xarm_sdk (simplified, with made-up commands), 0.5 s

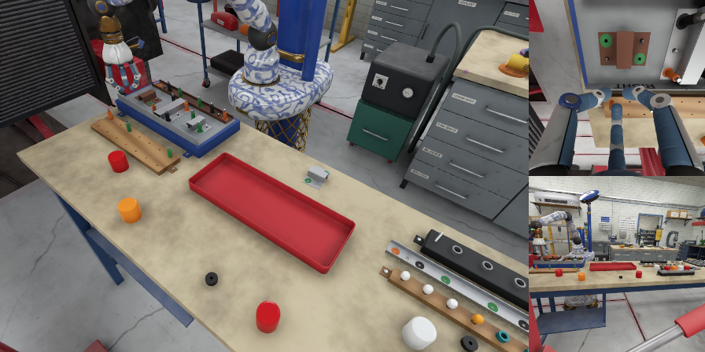R 515 -226 75, 1 0 -100, 50 86 1, 20, tips 0 -18 146, 16 9 146, -16 9 146. Base. Camera 999 683 611, -58 -39 -71, -60 80 5
arm.set_servo_cartesian([515.1, -226.5, 75.1, 179.6, 0.7, 149.8])
arm.set_gripper_position(119)
arm.move_thumb(0.0, -17.8, 146.1)
arm.move_index(15.6, 8.9, 146.3)
arm.move_middle(-15.8, 8.9, 146.5)
base.move(0.0, 0.0, 0.0)

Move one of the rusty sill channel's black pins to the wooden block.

arm.set_servo_cartesian([392.5, -202.8, 73.0, 179.8, 0.2, 149.8])
arm.set_gripper_position(121)
arm.move_thumb(0.0, -18.1, 146.5)
arm.move_index(15.3, 9.2, 146.4)
arm.move_middle(-15.4, 9.2, 146.6)
base.move(0.0, -0.1, 0.0)
